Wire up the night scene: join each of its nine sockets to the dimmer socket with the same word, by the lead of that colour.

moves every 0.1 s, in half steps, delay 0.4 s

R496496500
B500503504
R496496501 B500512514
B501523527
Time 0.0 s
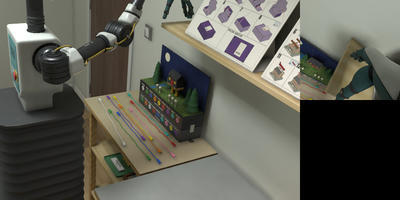C528 R539612664500600500588500547096t515488623i521606624m504606625r487607622l472604602e477623620

B501535540
B500545552
B499553560
B499558567
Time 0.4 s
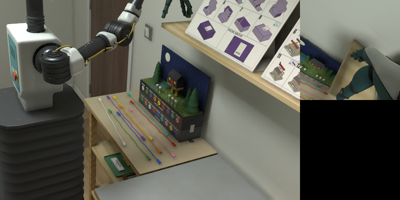C528 R536612668499600501587500549096t515488623i521606624m504606625r487607622l472604602e476623623

B499560571
B499561572
B499558568
B499555563
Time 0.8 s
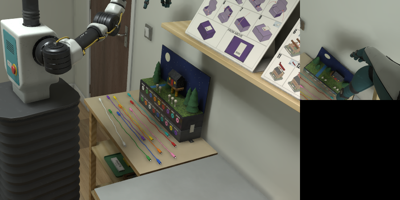C528 R512612708500600500578501562096t515488623i521606624m504606625r487607622l472604602e461623649

B499547555
B500539545
B500528533
B501516520
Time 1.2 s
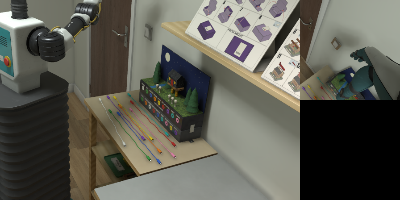C528 R473612749500600500564500577096t515488623i521606624m504606625r487607622l472604602e437623682

hold
hold
hold
hold
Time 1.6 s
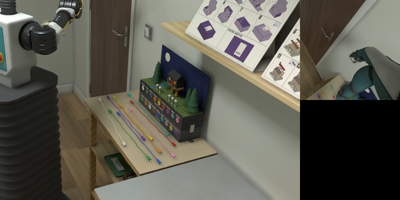C528 R445612770500600499554500584096t515488623i521606624m504606625r487607622l472604602e416623700

hold
hold
hold
hold
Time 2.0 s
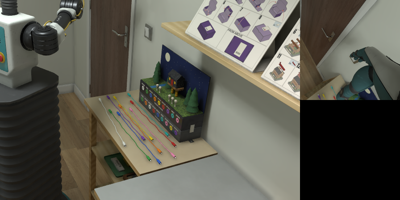C528 R447612770499600500554500584096t515488623i521606624m504606625r487607622l472604602e415623702

hold
R499496496
Ri498500500m500487500r500495501
Ri496500500m500461491r500472499l501485506
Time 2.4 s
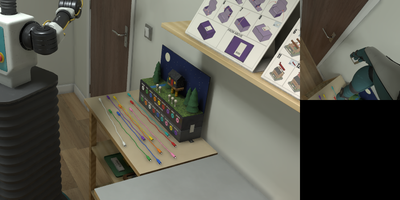C528 R445612771500600500553500585096t515488623i521606624m504606625r487607622l472604602e414623702

Ri495500500m501444468r501440477l505454502
R496498500m502455454r502443452l507438477
Ri498500500m502479461r505469448l506455454
Rr502494470l504484459
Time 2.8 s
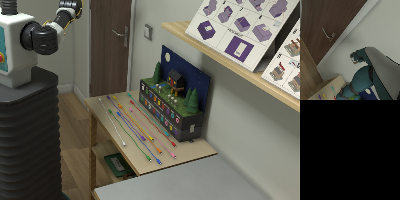C528 R446612770500600500553500585096t515488623i520606624m504597625r488603622l472604603e414623702

Rr500500490
Rr500500498l501500496
Rr500500498l501500498
R499500498r500500499
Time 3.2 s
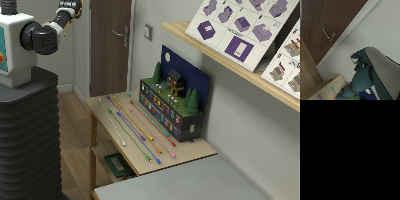C528 R445612770500600500553500585071t515488623i516605624m506544577r490540571l478537572e414623702

R506506498
R514514497l500500499
R522522496
R530534495501502497500
R536542493
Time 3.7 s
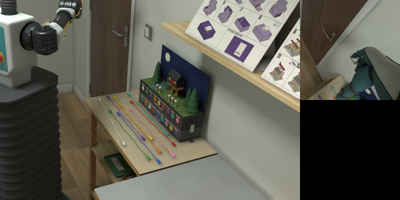C528 R446613770500600500553500585072t515488623i515606624m506543575r490540566l479539560e414623702

R541552489499504498500
R547558482499504496500
R552566478498504494500
R556574472500506494500
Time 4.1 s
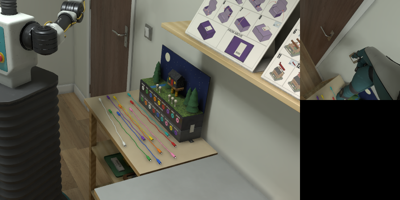C528 R451618770501600500554499584072t515488623i515606624m506543575r490540566l479539560e416628702

R559582464498506494500
R560588455497506493500
R560594445494508490500
R557596437493508488500
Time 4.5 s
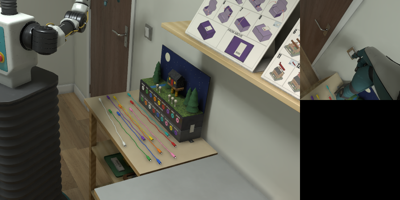C528 R461631766503600500556499583072t515488623i515606624m506543575r490540566l479539560e420640702

R554598428491508488500
R550596419491508487500
R546596407490510485500
R541592401487508484500
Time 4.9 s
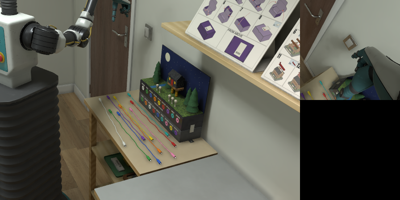C528 R474649757508600497560497580072t515488623i515606624m506543575r490540566l479539560e423657698

R532586395485508482500
R526578389483508483500
R518570386483508483500
R513562384482506481500
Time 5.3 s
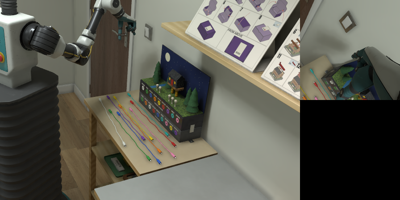C528 R484669740517598490564496576072t515488623i515606624m506543575r490540566l479539560e424677690

R507554386482504481500
R503544385482504481500
R499534391481504484500
R492526396481502484500
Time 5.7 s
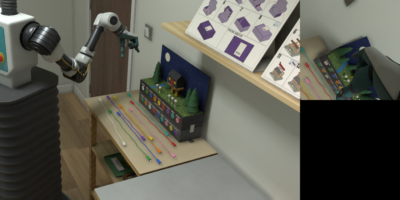C528 R490685717527594479568497574072t515488623i515606624m506543575r490540566l479539560e423695676

R490518403481502484500
R487512411483500485500
R487506421484500487500
R486504430487500488500
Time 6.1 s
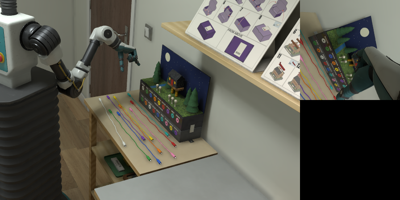C528 R491693694538587467569497572072t515488623i515606624m506543575r490540566l479539560e419708660

R488500440487502490500
R488498451491500493500
R489496461492500495500
R491498471494500496500
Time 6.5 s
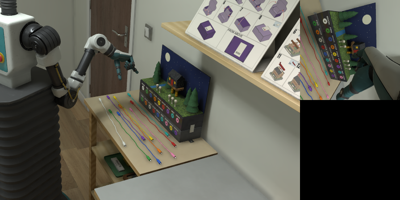C528 R489696677546578458569499573072t515488623i515606624m506543575r490540566l479539560e415715646

R494498483495500498500
R496496495497500499500
hold
hold
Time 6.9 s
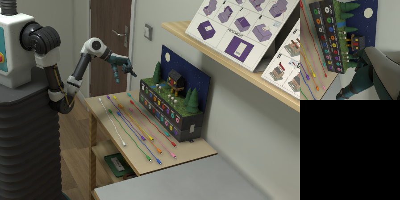C528 R487696667550573453569500573072t515488623i515606624m506543575r490540566l479539560e413717637

hold
R498498501
hold
R502502499
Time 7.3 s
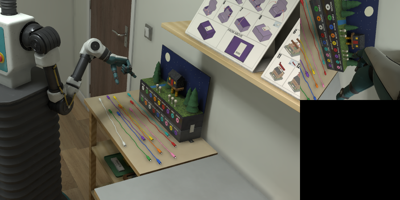C528 R487695666550572452569500573072t515488623i515606624m506543575r490540566l479539560e412718636

R518518495
R539540489503502501500
R561562485508506510500
R574576482515510518500
R580580480523516526500
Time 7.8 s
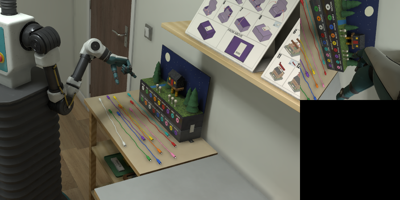C528 R487696665550572452569500573072t515488623i515606624m506543575r490540566l479539560e412718635

R581580482529520532500
R580578484533524536500
R583580483537528541500
R591586480541530544500
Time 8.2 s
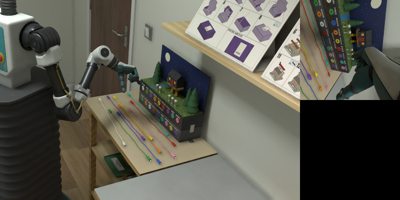C528 R498707663544577454571501570072t515488623i515606624m506543575r490540566l479539560e428715614

R596592476541530544500
R591594474536526538500
R572586476527518526500
R552574478516510513500
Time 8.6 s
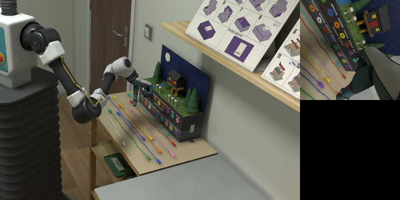C528 R513724659518593467581505559072t515488623i515606624m506543575r490540566l479539560e451697590

R528554485508502503500
R513538491
R502518495
hold
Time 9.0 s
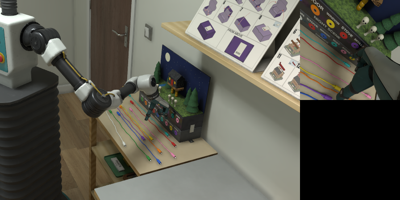C528 R530743654488599489588516546072t515488623i515606624m506543575r490540566l479539560e459687588

R498498501
hold
hold
hold
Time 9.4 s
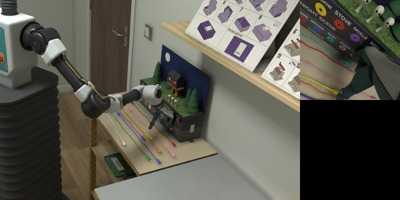C528 R534752651486599493588516545071t515488623i515605624m506543575r490540566l479539560e458691591

hold
R497494503
R497492503
Ri500501499
hold
Ri500502499
hold
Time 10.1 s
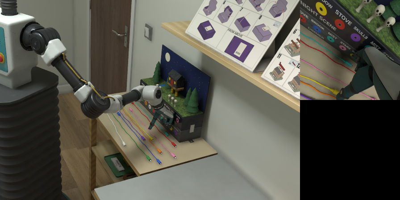C528 R534752651487599493588515545071t515488623i515605624m506543575r490540566l479539560e458691591

hold
R501512502i500502499
R503526501
R503536501i500503499
R501534502
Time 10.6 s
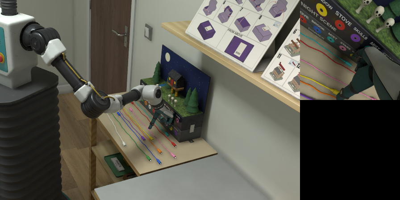C528 R534751651487599492588515545071t515488623i515605624m506543575r490540566l479539560e458690591

R501528502i500502499
R499520503i500501500
R496510500i500500499
R488502496i500499500
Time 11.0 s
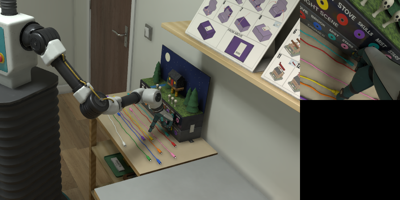C528 R534757651487599493588515545071t515488623i515603624m506543575r490540566l479539560e456693593

R479496491i500498501
R471496486i500502500
R468496483i500503500
R468496483
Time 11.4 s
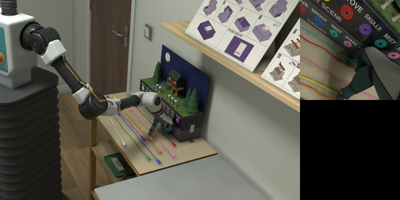C528 R534761651487599493588515545070t515488623i515603624m506543575r490540566l479539560e455696596

R468496484i500501500
R470498484
R476498488
R482496492
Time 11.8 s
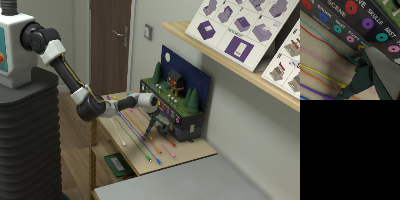C528 R529761648487599493588515545071t515488623i515605624m506543575r490540566l479539560e454694589

R493482498
R501464502
R509440507
R512428508
